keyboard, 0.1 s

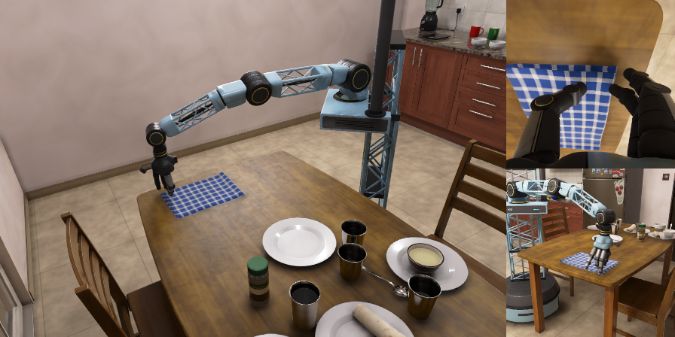R -430 922 1450, 3 100 2, -49 0 87, 40, tips 0 -19 176, 30 67 184, 0 44 178, -30 125 157. Camera 968, -2 50 87, 100 5 0

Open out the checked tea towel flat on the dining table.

> f6 s1 index 0 -2 0
